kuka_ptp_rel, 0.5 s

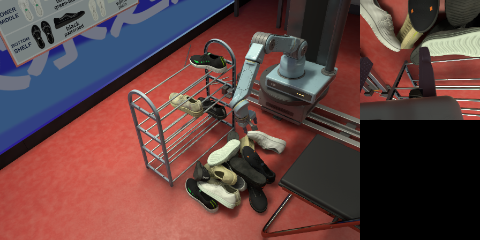R joints 2 55 7 84 -9 57 78, 629 48 316, -13 17 -98, 98 -9 -15, 72. Torso joints 9. Base. Camera 1731 731 1593, -50 -54 -67, -66 74 -10

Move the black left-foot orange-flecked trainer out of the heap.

PTP_REL {A1 -9.05, A2 13.22, A3 -3.09, A4 -7.10, A5 2.66, A6 -13.50, A7 13.68}
SET_torso({t1 -1.1})
